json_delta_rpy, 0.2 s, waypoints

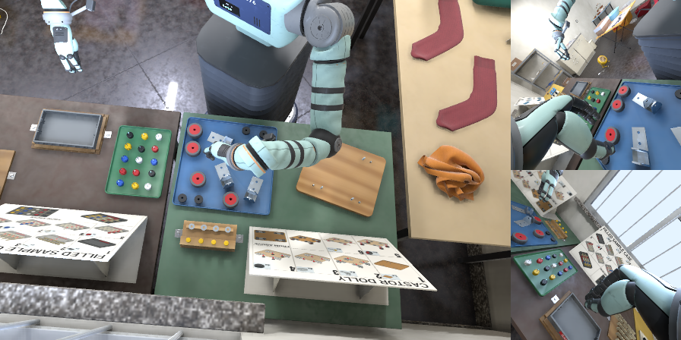R 469 -299 219, 14 10 -98, 81 57 17, 0, tips 12 34 104, 18 42 105, 4 41 105. L 463 169 169, 0 -1 -100, -8 100 -1, 42, tips 13 -12 105, 18 -68 105, 4 -67 105. Base. Camera 731 373 1065, -31 -12 -94, -52 85 6

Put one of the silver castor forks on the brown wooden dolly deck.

{"right": {"position": {"x": 0.1, "y": 0.2, "z": -0.2}, "thumb": {"thumb_x": 0.3, "thumb_y": 3.9, "thumb_z": -1.2}, "index": {"index_x": -0.3, "index_y": -2.6, "index_z": -0.6}, "middle": {"middle_x": 0.0, "middle_y": -0.6, "middle_z": -0.2}}, "left": {"position": {"x": 2.6, "y": 4.8, "z": -27.4}, "rotation": {"roll": 0.5, "pitch": -0.2, "yaw": -14.0}, "grip": 0.54, "thumb": {"thumb_x": 0.1, "thumb_y": 1.0, "thumb_z": 0.0}, "index": {"index_x": 0.0, "index_y": -0.4, "index_z": 0.0}, "middle": {"middle_x": 0.0, "middle_y": -0.3, "middle_z": 0.0}}, "base": {"forward": 0.1, "left": 0.0, "turn_left": 0.0}}
